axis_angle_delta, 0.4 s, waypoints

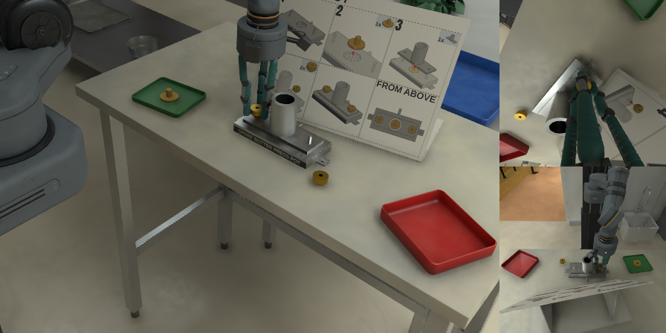R 620 -10 51, 0 0 -100, 10 100 0, 30. Base. Camera -226 -688 722, 61 50 -61, 66 -75 4

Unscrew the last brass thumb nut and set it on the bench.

position: 0.2 0.1 0.0; rotation: 0.00 0.00 1.00 37.7; gripper: 0.0
base: 0.0 0.0 0.0
